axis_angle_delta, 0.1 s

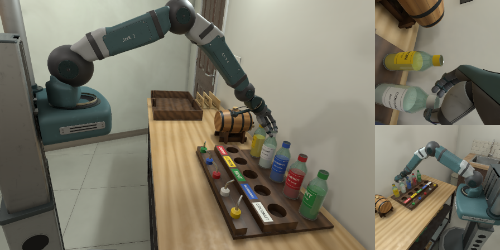R 766 -218 178, 25 -57 -79, 92 40 0, 34, tips 16 23 124, 24 71 125, 6 72 125. Base. Camera -22 -701 540, 53 75 -39, 83 -55 8

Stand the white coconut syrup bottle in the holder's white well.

position: 0.0 -0.2 -0.2; rotation: -0.77 -0.54 -0.34 0.1; gripper: 3.0; thumb: 0.0 0.1 0.0; index: 0.0 -0.2 0.0; middle: 0.0 -0.2 0.0
base: 0.0 0.0 0.0
